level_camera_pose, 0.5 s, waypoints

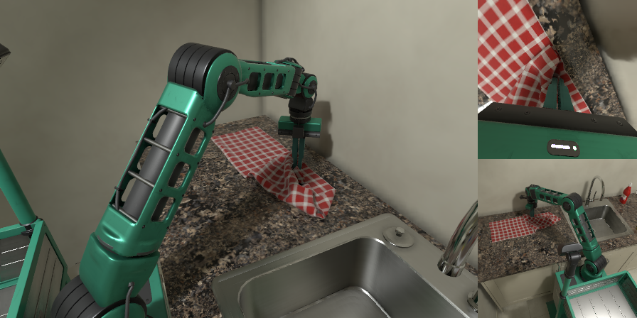R 174 519 820, 1 100 0, 96 -1 -29, 4. Camera 1444, -3 51 86, 100 5 0
R544630455501600500596499471004

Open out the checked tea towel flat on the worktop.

R541630455501600500596499471000
